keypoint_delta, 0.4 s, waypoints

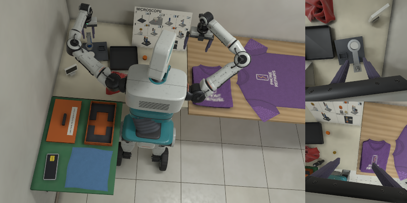R 420 1427 1163, 0 100 0, 100 0 -8, 128. L -281 1629 1370, 0 100 0, -99 0 -15, 54. Base. Camera 1789, 9 88 47, 99 -10 0

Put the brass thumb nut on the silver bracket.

R500500500 L556469473499500498499500501 B500500500
